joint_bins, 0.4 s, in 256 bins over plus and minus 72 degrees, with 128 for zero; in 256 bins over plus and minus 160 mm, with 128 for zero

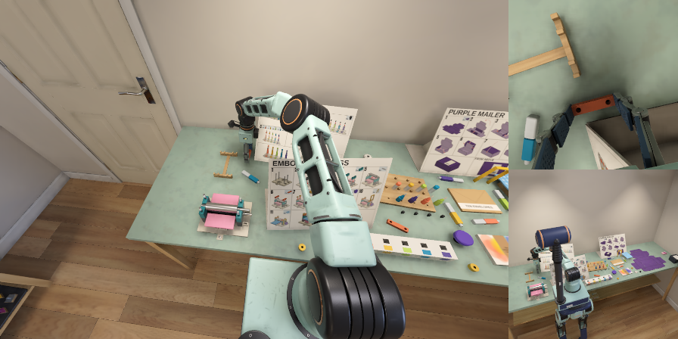R joints -7 76 35 55 -41 59 -46, 641 241 22, 1 -1 -100, 100 -7 1, 75. Torso joints 427. Base. Head 6 53. Camera -6 143 754, 60 6 -80, 11 -99 0

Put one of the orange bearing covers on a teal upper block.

128 127 128 128 128 129 128 124 128 128 128 128 128 128
